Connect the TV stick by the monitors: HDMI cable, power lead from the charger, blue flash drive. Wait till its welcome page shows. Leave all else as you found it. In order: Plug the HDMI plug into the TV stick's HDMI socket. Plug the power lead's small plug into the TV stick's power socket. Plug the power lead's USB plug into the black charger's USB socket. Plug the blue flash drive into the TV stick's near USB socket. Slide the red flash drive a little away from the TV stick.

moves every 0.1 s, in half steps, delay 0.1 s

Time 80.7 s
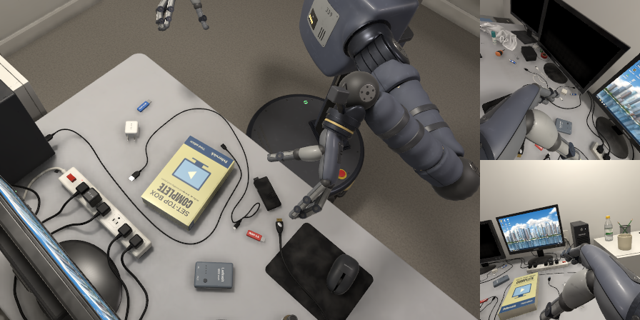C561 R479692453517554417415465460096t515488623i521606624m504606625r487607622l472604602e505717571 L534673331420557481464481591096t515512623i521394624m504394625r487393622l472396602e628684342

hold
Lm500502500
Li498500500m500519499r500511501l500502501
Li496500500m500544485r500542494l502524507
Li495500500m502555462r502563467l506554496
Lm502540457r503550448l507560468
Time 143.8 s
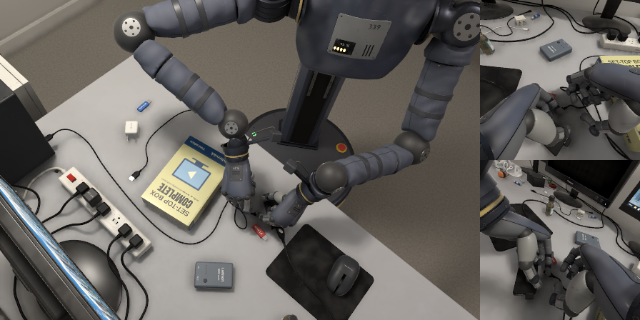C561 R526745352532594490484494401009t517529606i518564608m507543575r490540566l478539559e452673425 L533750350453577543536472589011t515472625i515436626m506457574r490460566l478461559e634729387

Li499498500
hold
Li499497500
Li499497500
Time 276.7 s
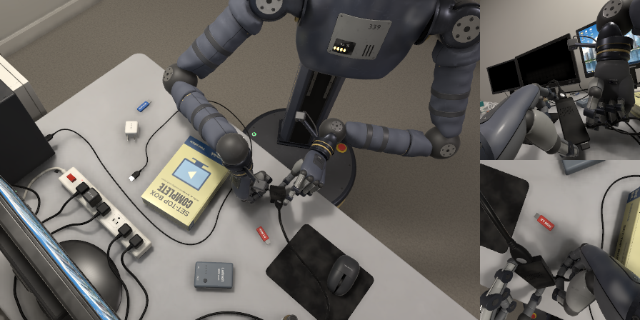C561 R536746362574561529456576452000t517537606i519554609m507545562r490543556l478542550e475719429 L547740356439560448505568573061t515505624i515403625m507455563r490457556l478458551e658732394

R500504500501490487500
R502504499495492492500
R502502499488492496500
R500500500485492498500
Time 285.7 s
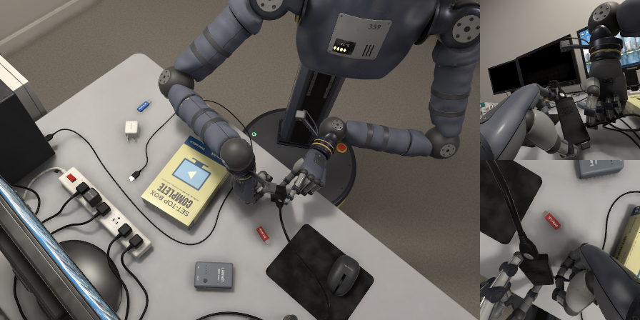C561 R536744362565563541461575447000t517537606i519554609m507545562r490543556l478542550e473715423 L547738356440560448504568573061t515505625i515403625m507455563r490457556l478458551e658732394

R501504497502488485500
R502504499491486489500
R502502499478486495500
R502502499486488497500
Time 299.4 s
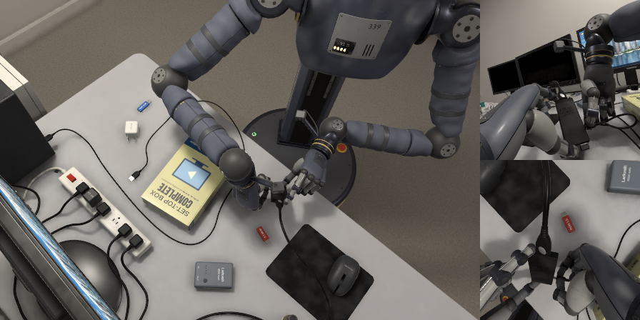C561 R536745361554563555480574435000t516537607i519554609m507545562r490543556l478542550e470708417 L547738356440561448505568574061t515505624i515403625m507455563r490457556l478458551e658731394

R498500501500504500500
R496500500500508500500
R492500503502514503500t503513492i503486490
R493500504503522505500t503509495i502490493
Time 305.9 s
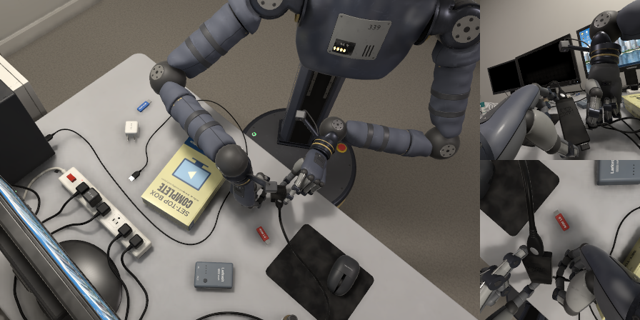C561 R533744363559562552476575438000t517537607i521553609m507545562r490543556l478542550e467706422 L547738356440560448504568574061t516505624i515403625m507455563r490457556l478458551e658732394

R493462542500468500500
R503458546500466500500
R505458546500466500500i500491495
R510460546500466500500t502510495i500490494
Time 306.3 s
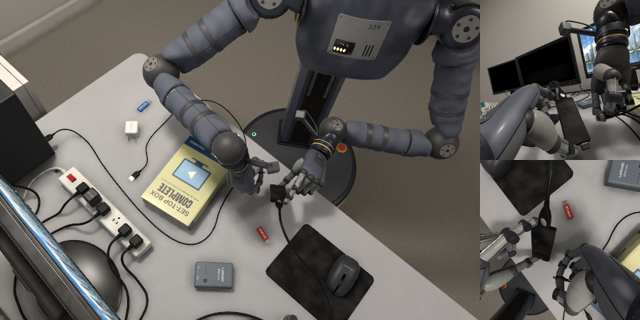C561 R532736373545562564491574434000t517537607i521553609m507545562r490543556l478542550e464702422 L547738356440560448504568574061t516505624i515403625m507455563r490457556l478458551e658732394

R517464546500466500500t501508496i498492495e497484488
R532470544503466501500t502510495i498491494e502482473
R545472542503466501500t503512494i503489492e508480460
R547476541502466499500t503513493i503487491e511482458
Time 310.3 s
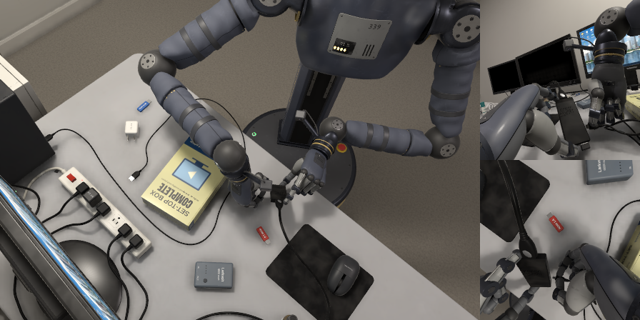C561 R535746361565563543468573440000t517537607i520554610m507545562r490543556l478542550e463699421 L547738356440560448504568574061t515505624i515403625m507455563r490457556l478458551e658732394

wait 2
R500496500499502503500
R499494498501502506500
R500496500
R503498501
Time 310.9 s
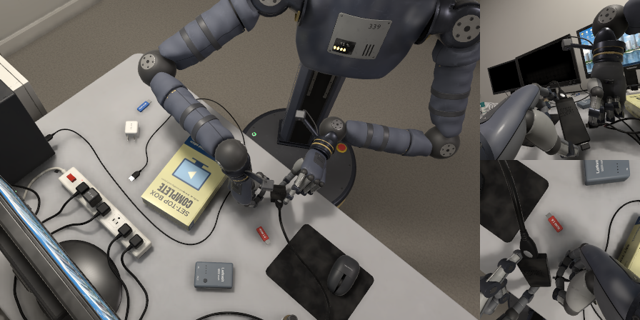C561 R534745361563565543466573440000t517537607i520554610m507545562r490543556l478542550e463699420 L547738356440560448504568574061t515505624i515403625m507455563r490457556l478458551e658732394

hold
hold
hold
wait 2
R502498499
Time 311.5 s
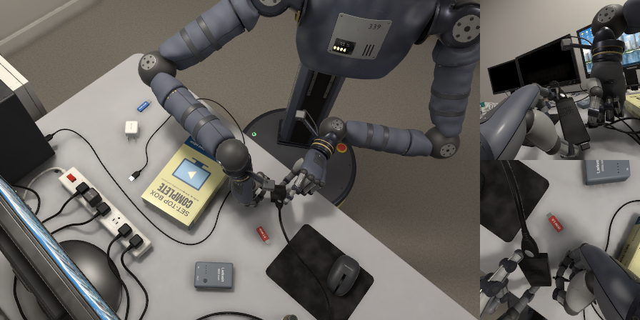C561 R535745361563565543466573440000t517537607i520554610m507545562r490543556l478542550e463699420 L547738356440560448504568574061t515505624i515403625m507455563r490457556l478458551e658732394

hold
R502500499
R503500501
R503498501499500498500
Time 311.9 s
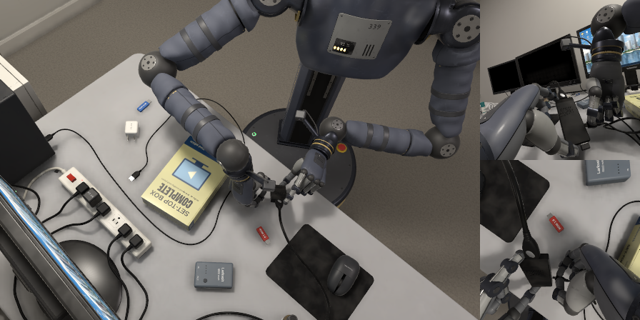C561 R535745361563565543466573440000t517537607i520554610m507545562r490543556l478542550e463699420 L547738356440560448504568574061t515505624i515403625m507455563r490457556l478458551e658732394

R501498502498498497500
R501500502498496497500
R500502500497496495500
hold
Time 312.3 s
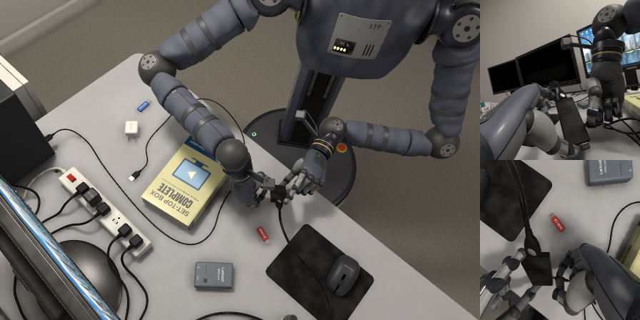C561 R535745361564564543469573439000t517537607i520554610m507545562r490543556l478542550e463699420 L547738356440560448504568574061t515505624i515403625m507455563r490457556l478458551e658732394

R500500500
hold
hold
R501500502500496496500
R501500502499492494500
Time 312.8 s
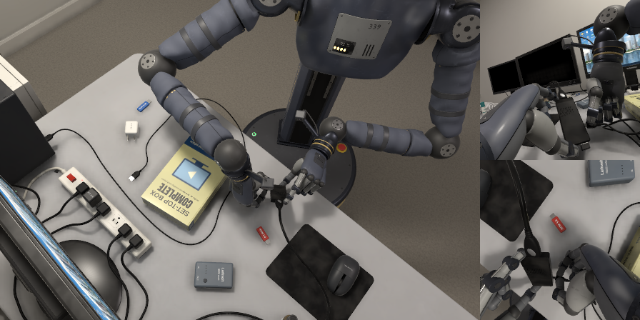C561 R536745361565563544472573438000t517537607i520554610m507545562r490543556l478542550e463699421 L547738356440560448504568574061t515505624i515403625m507455563r490457556l478458551e658732394

R500502500497492492500
R502502499497492492500
R502502499497494495500
R502502499498494497500
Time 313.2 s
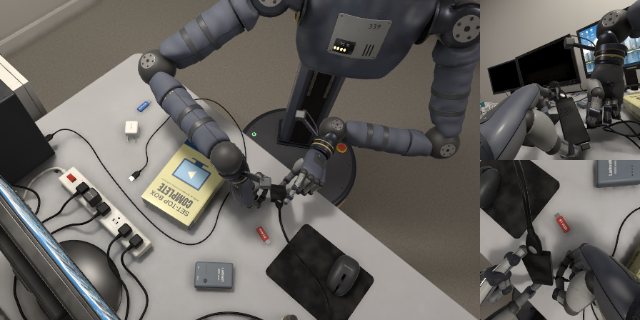C561 R536745361565560546479573435000t517537607i520554610m507545562r490543556l478542550e463699422 L547738356440560448504568574061t515505624i515403625m507455563r490457556l478458551e658732394

hold
R501500502
hold
hold
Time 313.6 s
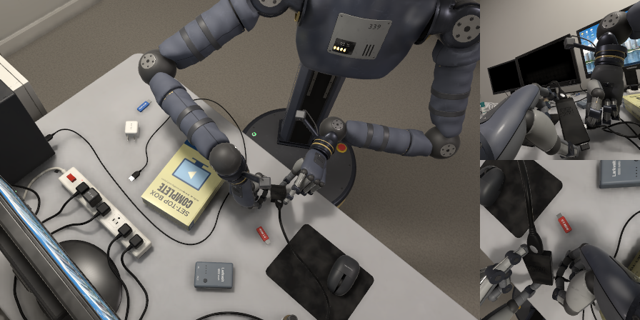C561 R536745361565560547481573434000t517537607i520554610m507545562r490543556l478542550e463700422 L547738356440560448504568574061t515505624i515403625m507455563r490457556l478458551e658732394

R498500501
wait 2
R500500500500498500500 Lt502466501i501531500
hold
R500500500
hold
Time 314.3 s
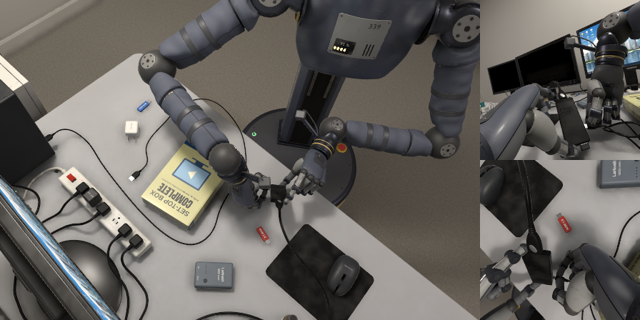C561 R535745361565560548481573434000t517537607i520554610m507545562r490543556l478542550e463700422 L547738356440560448504568574061t515505624i515403625m507455563r490457556l478458551e658732394

hold
R500500500499498503500
R502500499499496506500
R504498500500496504500
R504498500500496504500
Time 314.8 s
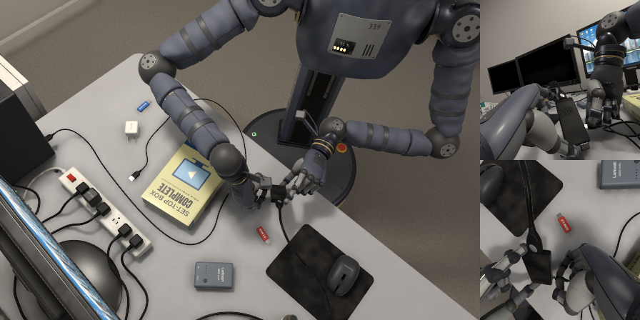C561 R535745361562562548481572433000t517537607i520554610m507545562r490543556l478542550e463699420 L547738356440560448504568574061t515505624i515403625m507455563r490457556l478458551e658731394

hold
R502500499500498500500t502509495i501490493
Rt502511494i501489492
Rt502510495i502490493
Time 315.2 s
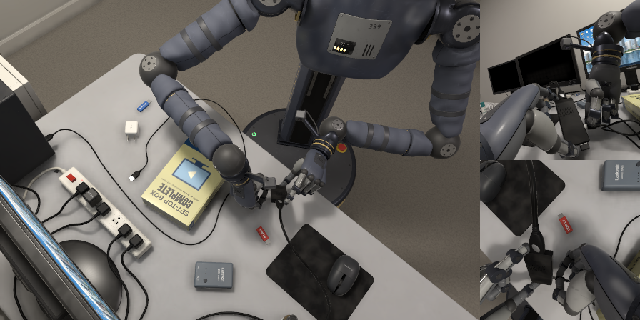C561 R536745361561562550481572433000t516537607i519554609m507545562r490543556l478542550e464700420 L547738356440560448504568574061t515505624i515403625m507455563r490457556l478458551e658731394

Rt502508496i502491494
hold
L506494499
L522484491502500503500
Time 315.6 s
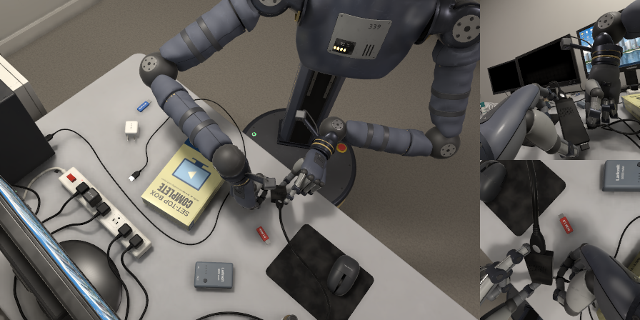C561 R536745361561562550481572433000t516537607i519554609m507545562r490543556l478542550e464700420 L547738356440560448504568574061t515505624i515403625m507455563r490457556l478458551e658731394

L533472482504500507500e534484486
L526454474506500510500e527482479
L516444469507498512500e514482477
L509440466509498514500
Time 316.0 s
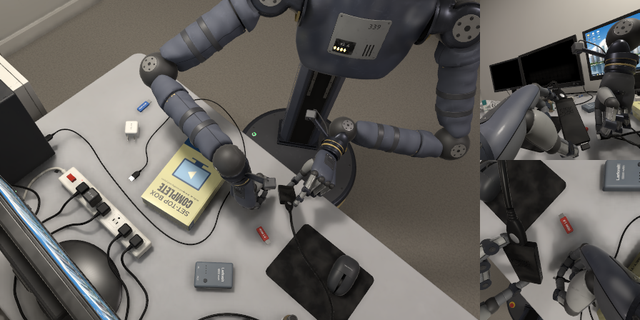C561 R536745361560562550481572433000t516537607i519554609m507545562r490543556l478542550e464700420 L553730352436559450500565576061t515505624i515403625m507455563r490457556l478458551e664728390

L508440467509500514500
L505440466509500514500
L500442467509498511500e493482469
L495444470509498511500e485480469
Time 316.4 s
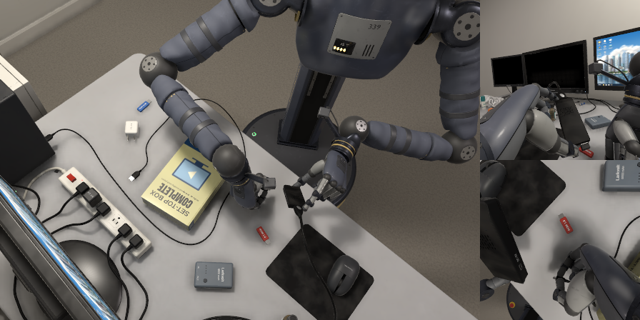C561 R536745361560562550481572433000t516537607i519554609m507545562r490543556l478542550e464700420 L554717344431556454494559581061t515505624i515403625m507455563r490457556l478458551e664724385

L492448472507498512500e484484475
L492458476506498510500
R501500502 L495470484504500507500
hold
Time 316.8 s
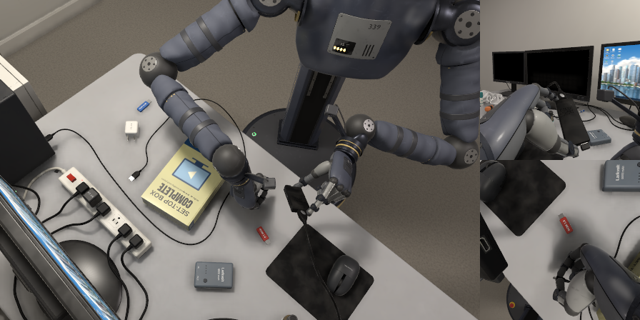C561 R536745361561562550481572433000t516537607i519554609m507545562r490543556l478542550e464700420 L552707339427553457489553584061t515505624i515403625m507455563r490457556l478458551e661721380

L500496500
Lt500466500
hold
hold
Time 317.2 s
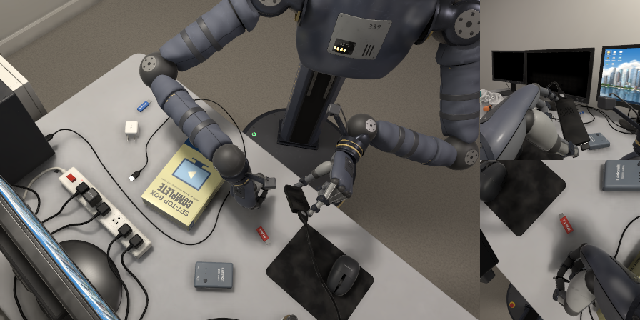C561 R536745361561562550481572433000t516537607i519554609m507545562r490543556l478542550e464700420 L552706338427553457489553584061t515505624i515403625m507455563r490457556l478458551e661721380

L501504502
L505522511495500496500
L508542524492500491500
L509554532490500488500e517514523
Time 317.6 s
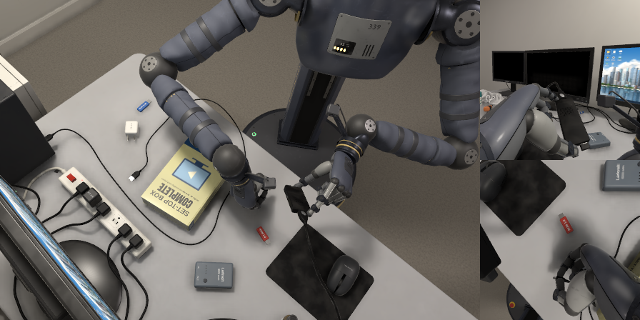C561 R536745361561562550481572433000t516537607i519554609m507545562r490543556l478542550e464700420 L552709340428554456490555583061t515505624i515403625m507455563r490457556l478458551e662723383

L508558535490502488500
L502560534491502486500
L496560535490502485500
L490558537489500486500e496518524
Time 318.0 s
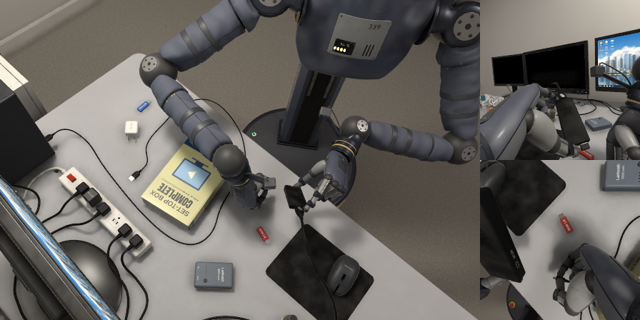C561 R536745361561562550481572433000t516537607i519554609m507545562r490543556l478542550e464700420 L554723347433557453496561579061t515505624i515403625m507455563r490457556l478458551e664727389

L489558535490500488500e491516520
L487552532491502489500
L486544527494502490500
L483530518496500493500
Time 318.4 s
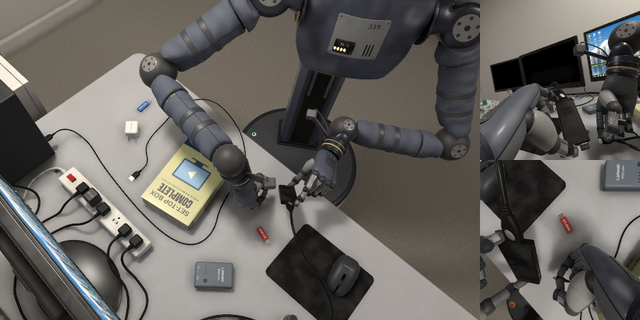C561 R536745361561562550481572433000t516537607i519554609m507545562r490543556l478542550e464700420 L551735354438560449503567575061t515505624i515403625m507455563r490457556l478458551e662730393

L481516507
L488506503
hold
hold
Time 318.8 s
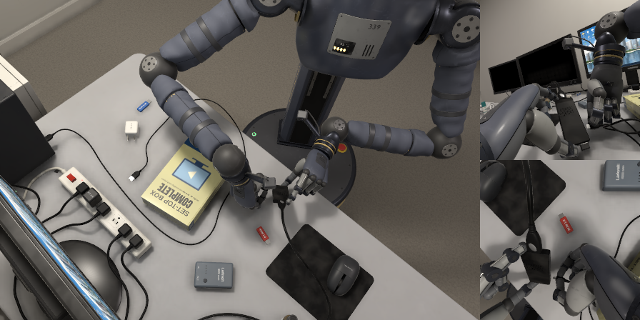C561 R536745361561562550481572433000t516537607i519554609m507545562r490543556l478542550e464700420 L548738356440560448504568574061t515505624i515403625m507455563r490457556l478458551e659732394

hold
R500498500503516501500
R498498501506528501500
R499498503506526499500
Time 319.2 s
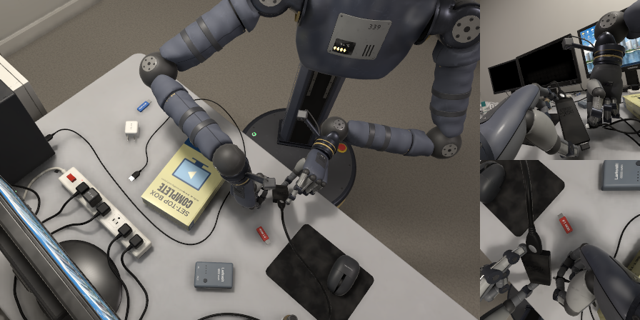C561 R536745361564562546476573436000t516537607i519554609m507545562r490543556l478542550e463699421 L548738356440561448504567574061t515505624i515403625m507455563r490457556l478458551e659732394

R502500503503520498500
R503500501
R503500501
hold
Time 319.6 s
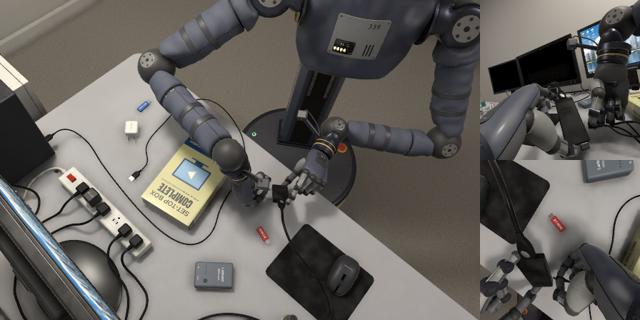C561 R536745361570560539469574441000t516537607i519554609m507545562r490543556l478542550e462700423 L548738356440561448504567574061t515505624i515403625m507455563r490457556l478458551e659732394

hold
hold
R502498499501500497500
hold
R503500501498496497500
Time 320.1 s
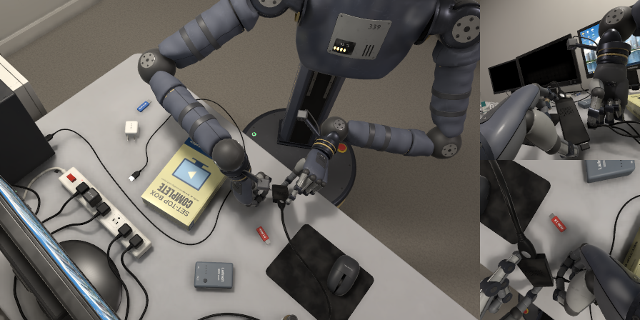C561 R537745361570559539470575441000t516537607i519554609m507545562r490543556l478542550e462700422 L548738356440561448504567574061t515505624i515403625m507455563r490457556l478458551e659732394

R503500501496492493500 Lt499467500
R500500500494492490500
R499500498494490490500
R499500498496494493500
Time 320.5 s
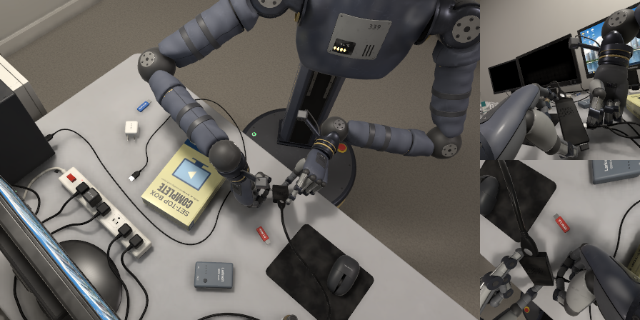C561 R537745361571556542479574436000t516537607i519554609m507545562r490543556l478542550e462700424 L548738356440561448504567574061t513505624i515403625m507455563r490457556l478458551e659732394

R502500499
Lt502467501
hold
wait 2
R498500501504502507500
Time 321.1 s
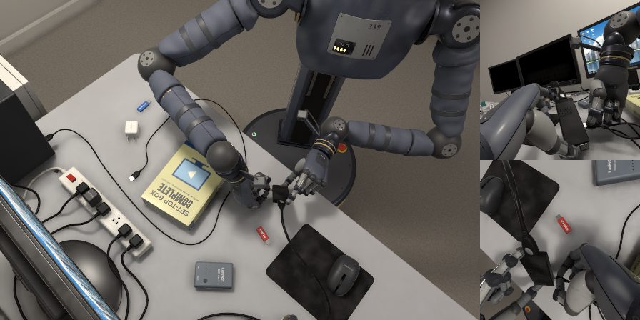C561 R537745361572556542480574436000t516537607i519554609m507545562r490543556l478542550e462700424 L548738356440561448504567574061t513505624i515403625m507455563r490457556l478458551e659732394

R497500502506506513500
R498498501506510517500
R500498500506510517500
R500500500505506511500
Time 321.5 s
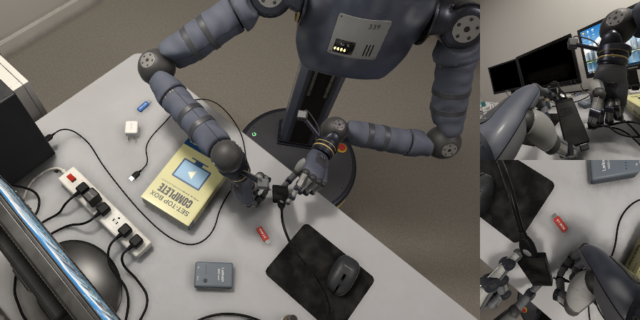C561 R536745361569560541471574439000t516537607i519554609m507545562r490543556l478542550e462700422 L548738356440561448504567574061t513505624i515403625m507455563r490457556l478458551e659732394

R503500501
Lt503466501
hold
hold
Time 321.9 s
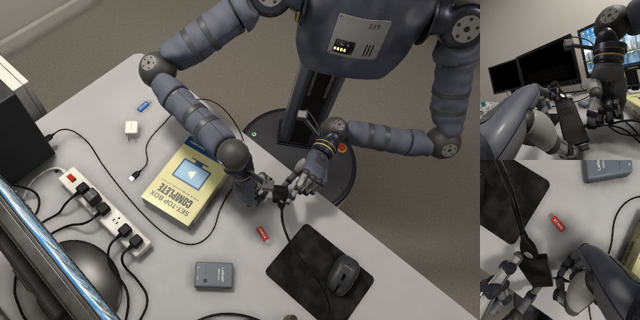C561 R537745361567563540466574442000t516537607i519554609m507545562r490543556l478542550e463700421 L548738356440561448504567574061t514505624i515403625m507455563r490457556l478458551e659732394

hold
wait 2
R503498501
hold
hold
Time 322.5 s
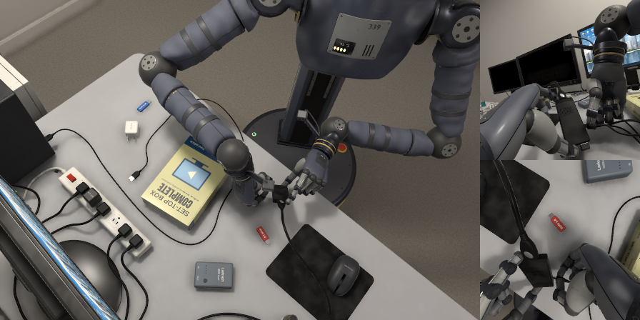C561 R537745361567563540466574442000t516537607i519554609m507545562r490543556l478542550e463700420 L548738356440561448504567574061t515505624i515403625m507455563r490457556l478458551e659732394

hold
hold
R499500503
hold
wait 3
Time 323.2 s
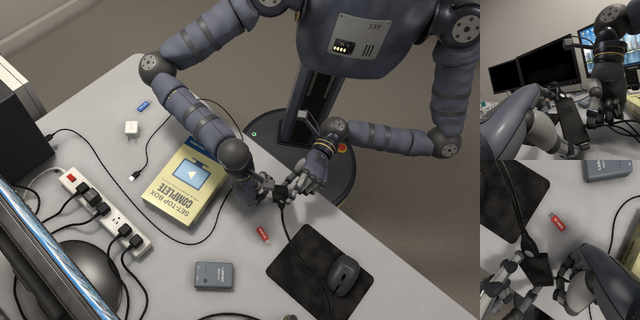C561 R537745361567563540466574442000t516537607i519554609m507545562r490543556l478542550e463700421 L548738356440561448504567574061t515505624i515403625m507455563r490457556l478458551e659732394

R501502502
hold
hold
hold
R500500500499496498500
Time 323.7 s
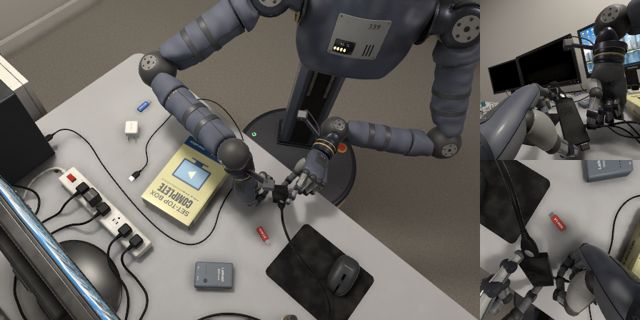C561 R537745361567563540466574442000t516537607i519554609m507545562r490543556l478542550e463700421 L548738356440561448504567574061t515505624i515403625m507455563r490457556l478458551e659732394

R502502499498490497500
R502502499497488495500
R502500499497490495500
R502500499497490495500
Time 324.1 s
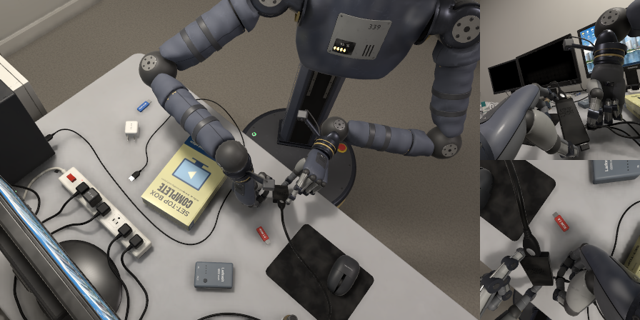C561 R537745361566561544473574438000t516537607i519554609m507545562r490543556l478542550e463700421 L548738356440561448504567574061t515505624i515403625m507455563r490457556l478458551e659731394

R502500499495488496500
hold
R500500500500498500500
hold
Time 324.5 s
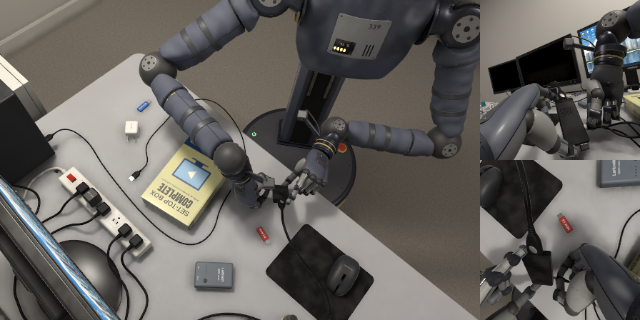C561 R537745361565561546478573435000t516537607i519554609m507545562r490543556l478542550e463700421 L548738356440561448504567574061t515505624i515403625m507455563r490457556l478458551e659731394

hold
R502500499499496503500
R502498499499490506500
R502498496500488507500
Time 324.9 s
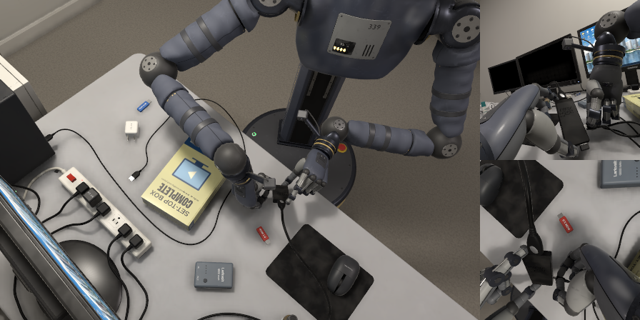C561 R537745361562562548479572434000t516537607i519554609m507545562r490543556l478542550e464700419 L548738356440561448504567574061t514505624i515403625m507455563r490457556l478458551e659731394

R502496496501488509500
R503496498501486509500
R503498498499486510500t503510495
R503498498499488510500t503511494i502489492
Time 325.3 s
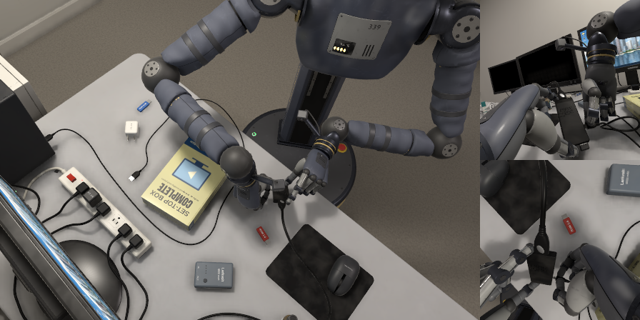C561 R537745360553565554480571433000t516537607i519554609m507545562r490543556l478542550e465700416 L548738356440561448504567574061t514505624i514403625m507455563r490457556l478458551e659731394

R503498498501490509500t503512494i503488492
Rt503514493i502486491
Rt503515492i502485490
Rt503511494i502489492
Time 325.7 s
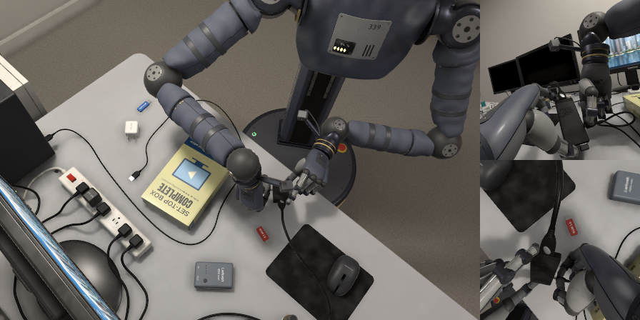C561 R537745360547568557480571432000t516537607i519554610m507545562r490543556l478542550e467699412 L548738356440561448504567574061t514505624i514403625m507455563r490457556l478458551e659731394

Rt503509495i502490493
Rt503511494i501488492
R498500501499506498500t503513493i502487491
R495500503500512496500t503509495i502491494
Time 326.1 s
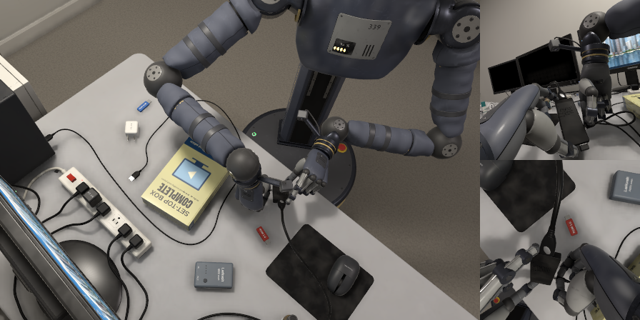C561 R537745360548568556480570432000t516537607i519554609m507545562r490543556l478542550e467699413 L548738356440561448504567574061t514505624i515403625m507455563r490457556l478458551e659731394

R493502504500522493500t503508496i502492495
R493502504502532492500
R496500505503534493500
R498500504504530495500i499492495 L500500500
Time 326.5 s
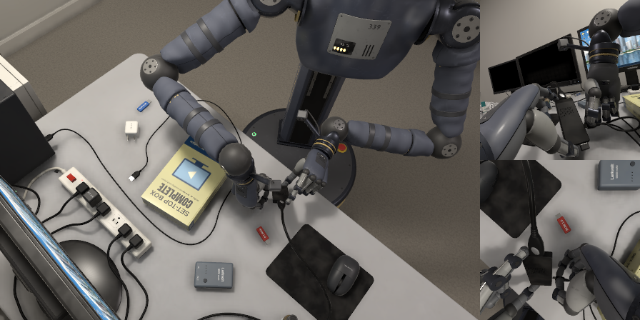C561 R536745361561564546471572437000t517537607i522553609m507545562r490543556l478542550e464699417 L548738356440560448504567574061t515505624i515403625m507455563r490457556l478458551e659732394

R502502503502518496500
hold
hold
hold
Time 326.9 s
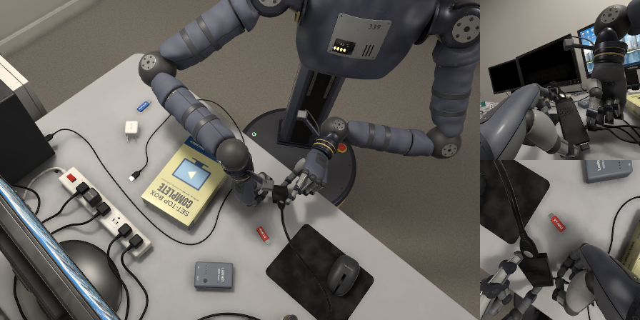C561 R537745361567563540466574441000t517537607i519553609m507545562r490543556l478542550e463699421 L548738356440560448504567574061t515505624i515403625m507455563r490457556l478458551e659732394

R499500498506494499500
R498500497508486497500t502507496i502493495
R499500494503480501500
R500498493498478504500t501506497i501494496
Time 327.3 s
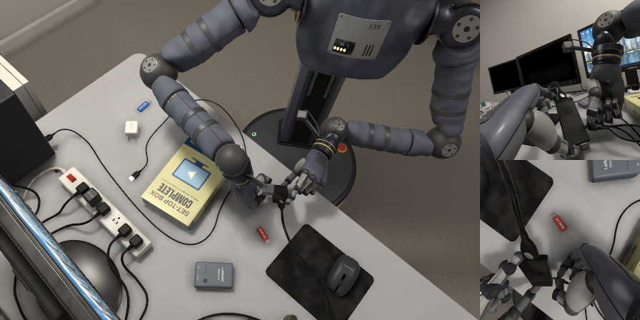C561 R536745360563561548472576441000t518536607i520553609m507545562r490543556l478542550e464700418 L548738356440561448504567574061t515505624i515403625m507455563r490457556l478458551e659732394

R501498497497484507500m500500501r500500501l501499501
R502498499499492506500
Rt501506497i501495497m500500502 Lt500466500
Rr500499501l501500501
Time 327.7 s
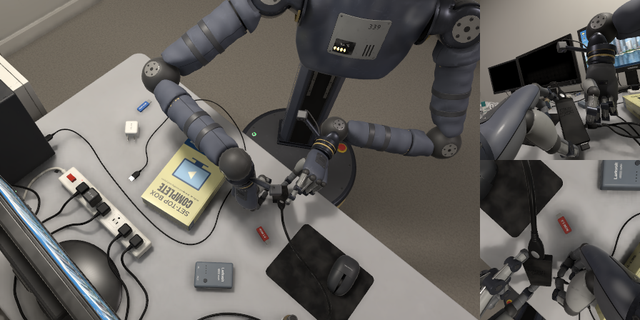C561 R536745360557563552474574438000t517536607i519553609m507545563r490543557l478541551e466699415 L548738356440561448504567574061t515505624i515403625m507455563r490457556l478458551e659732394

hold
Rm500499501
Rt501505497r500500501l500499501
R500500500507498500500
R500500500514496500500
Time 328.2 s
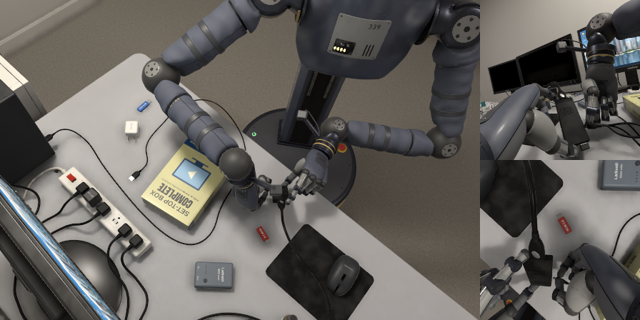C561 R536745360557562554475576440000t517536607i519553609m507544565r490542558l478541553e466700414 L548738356440560448504567574061t515505624i515403625m507455563r490457556l478458551e659732394

Rm500500501
R503498501
hold
hold
